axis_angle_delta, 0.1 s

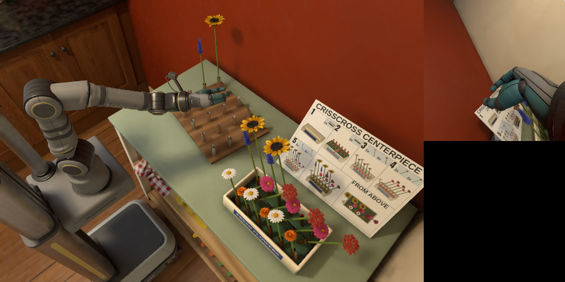R 510 -244 378, 97 -21 -8, -17 -92 36, 11, tips 13 23 105, 13 56 105, 5 37 62. Base. Camera 44 -695 1017, 39 43 -81, 74 -68 -1

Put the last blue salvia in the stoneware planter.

position: 2.8 7.0 0.0; rotation: 0.66 0.54 0.52 0.2; gripper: 1.1; thumb: 0.0 0.0 0.0; index: 0.0 -0.1 0.0; middle: 0.0 0.0 0.0
base: 0.0 0.0 0.0
